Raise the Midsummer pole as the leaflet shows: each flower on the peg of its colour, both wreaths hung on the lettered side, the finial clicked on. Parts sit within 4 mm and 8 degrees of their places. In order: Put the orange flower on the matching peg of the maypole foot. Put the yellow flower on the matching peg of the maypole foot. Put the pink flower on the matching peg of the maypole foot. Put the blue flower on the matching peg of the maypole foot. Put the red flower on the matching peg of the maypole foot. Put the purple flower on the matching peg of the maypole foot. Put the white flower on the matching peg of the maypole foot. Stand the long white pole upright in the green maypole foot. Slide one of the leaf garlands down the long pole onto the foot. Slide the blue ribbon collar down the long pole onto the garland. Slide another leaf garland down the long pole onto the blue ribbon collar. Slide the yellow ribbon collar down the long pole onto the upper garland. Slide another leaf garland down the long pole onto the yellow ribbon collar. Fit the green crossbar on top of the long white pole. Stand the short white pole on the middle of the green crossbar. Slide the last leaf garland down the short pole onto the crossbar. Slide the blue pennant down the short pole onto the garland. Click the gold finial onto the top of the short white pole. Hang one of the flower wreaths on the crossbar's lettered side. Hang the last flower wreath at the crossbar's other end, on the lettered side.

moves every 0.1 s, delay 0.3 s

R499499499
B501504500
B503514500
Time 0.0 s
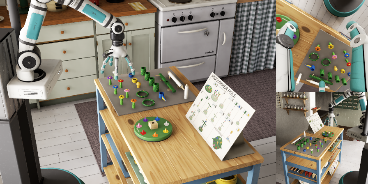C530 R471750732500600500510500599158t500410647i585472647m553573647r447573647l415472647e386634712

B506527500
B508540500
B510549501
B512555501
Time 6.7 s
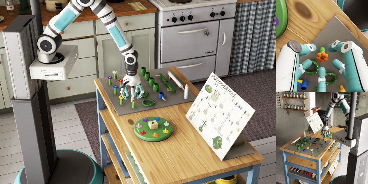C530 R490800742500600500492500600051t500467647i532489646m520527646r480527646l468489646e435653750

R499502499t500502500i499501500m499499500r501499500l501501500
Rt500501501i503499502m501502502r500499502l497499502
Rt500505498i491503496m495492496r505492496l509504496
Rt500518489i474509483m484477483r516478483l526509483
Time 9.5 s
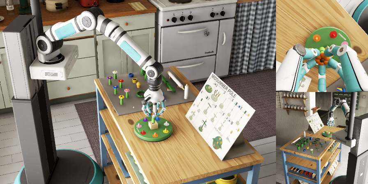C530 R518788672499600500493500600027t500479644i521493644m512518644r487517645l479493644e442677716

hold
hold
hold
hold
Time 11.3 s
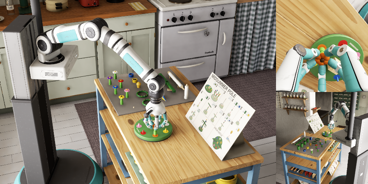C530 R519801669500600500493500600027t500479645i521493644m513518645r487518645l479493644e445684714

Ri479509487m488480486l521508487
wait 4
R498500499t500508496i489505494m494489494r506490494l511504494
Rt500501500i499500500m500499500r500499500l501500500
R499500500t500499500i501500500m500501500r500501500l499500500
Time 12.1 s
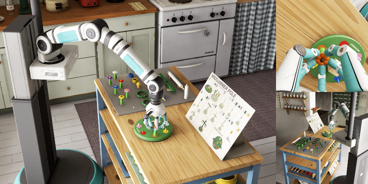C530 R519802669500600500493500600027t500478645i521493644m513518645r487518645l479493644e445685714

R499500500
Rt500499499i500500499m500500499r500500499
Ri501500500m501500500r499500500l499500500
Rt500495500i505499500m503503500r497504500l496498500
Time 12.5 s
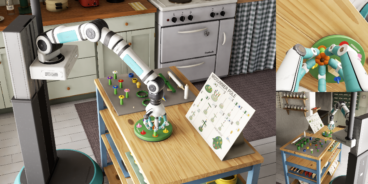C530 R519802669500600500493500600031t500477645i523492645m513520645r486520645l477493645e445685714

R499498501t500491501i509497501m507508501r494508501l490497501
R499491501t500491501r494509501l490497501
R499483501t500494501i506498501r496505501l493498501
R498478502t500497501i503499501m502502501
R495478506
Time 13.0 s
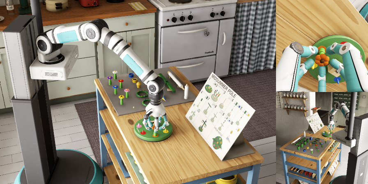C530 R519801669500600500493500600048t500468646i530490646m519526646r481526646l470490646e445684714

R487486520500501500500
R478495534500503500500
R473500541500503500500
R471501543501503500500
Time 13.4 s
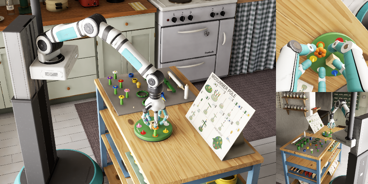C530 R516793673500600500494500600053t500465647i533489647m521528647r480528646l467489646e442676717

R471502544501503500500
R471502544500504501500
R471502544500504501500
R471501544501503500500
